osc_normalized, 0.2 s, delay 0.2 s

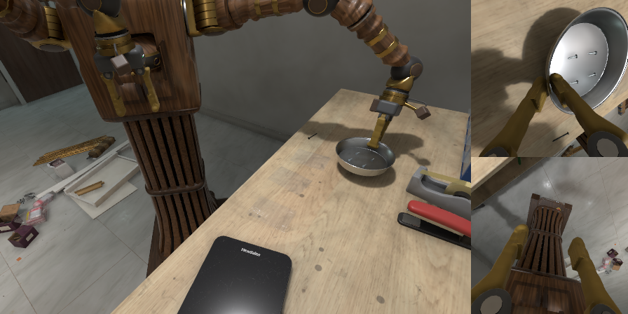R 369 39 253, -1 2 -100, 1 -100 -2, 60. L 359 659 52, 27 -32 -91, 58 -69 42, 3. Camera 916 208 499, -79 6 -61, 12 99 -6

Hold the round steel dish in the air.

[0.064, 0.191, -0.069, 0.093, 0.017, 0.040, 0.48, 0.048, -0.234, 0.029, 0.007, -0.003, -0.201, 1.00]
